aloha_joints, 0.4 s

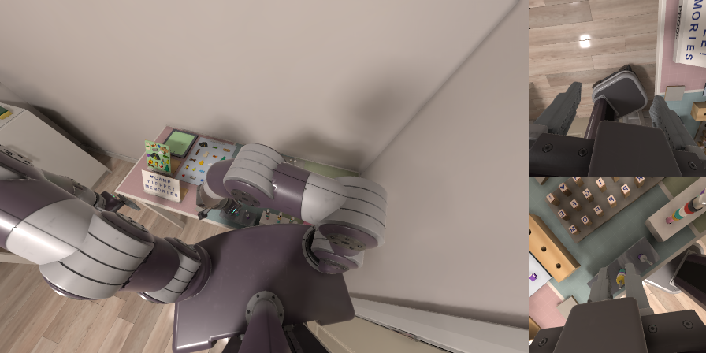R joints -59 13 62 76 -29 40 139, 290 62 154, 21 -27 -94, -82 -58 -2, 21. L joints 52 8 33 108 0 30 -4, 262 446 235, 0 1 -100, 74 -68 0, 94. Torso joints 778. Base. Camera 6 -6 857, 49 -8 -87, -15 -99 0
[0.901, 0.148, 0.580, 1.877, -0.002, 0.529, -0.071, 1.00, -1.035, 0.222, 1.080, 1.335, -0.511, 0.703, 2.422, 0.23, 0.778, 0.000, 0.000, 0.000]

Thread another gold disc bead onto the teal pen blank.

[0.901, 0.148, 0.579, 1.877, -0.002, 0.528, -0.072, 1.00, -0.738, 0.056, 1.046, 1.495, -0.473, 0.620, 2.095, 0.23, 0.778, 0.000, 0.000, 0.000]
